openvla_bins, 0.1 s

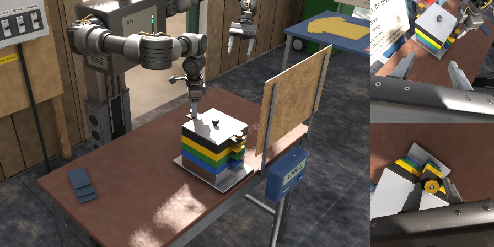R 33 -54 1574, -1 82 57, -9 -57 82, 45. L 226 -300 1635, -23 96 -16, -95 -18 26, 71. Base. Camera 1049, 1 -83 -55

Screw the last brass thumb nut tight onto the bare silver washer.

128 128 128 128 127 128 92 128 128 128 128 128 128 165 128 128 128
